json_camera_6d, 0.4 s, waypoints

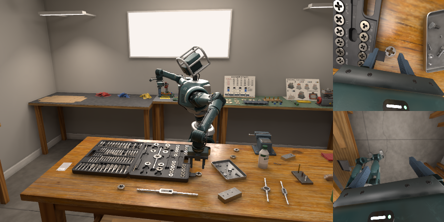R -66 -166 2314, 1 96 28, -7 -28 96, 110. L 175 311 1356, 3 86 51, 99 5 -14, 54. Base. Camera 756, -1 -96 -29
{"right": {"position": [-0.066, -0.166, 2.314], "rotation": [-0.997, 0.028, -0.068, -0.073, -0.284, 0.956], "gripper": 0.110}, "left": {"position": [0.175, 0.311, 1.356], "rotation": [0.147, -0.508, 0.849, 0.989, 0.050, -0.142], "gripper": 0.054}, "base": [0.000, 0.000, 0.000]}

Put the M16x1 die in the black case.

{"right": {"position": [-0.067, -0.166, 2.314], "rotation": [-0.997, 0.028, -0.068, -0.073, -0.284, 0.956], "gripper": 0.110}, "left": {"position": [0.166, 0.312, 1.351], "rotation": [0.553, -0.403, 0.729, 0.828, 0.164, -0.537], "gripper": 0.054}, "base": [0.000, 0.000, 0.000]}
